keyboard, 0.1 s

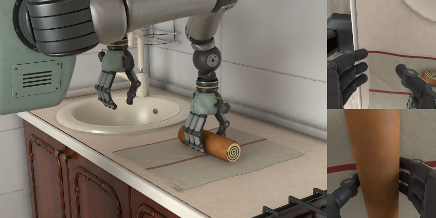R 111 486 1404, 1 100 -1, -84 0 -54, 54, tips 0 -39 145, 23 32 146, 0 32 147, -23 32 147. L -133 381 1476, -1 100 -1, 84 1 55, 44, tips 0 32 145, 23 -30 146, 0 -30 146, -23 -30 146. Base. Camera 519, -1 27 96, 100 2 0

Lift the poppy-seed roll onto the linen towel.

R> f1 x14 thumb 0 -3 0 index 0 1 0 middle 0 1 0 ring 0 1 0
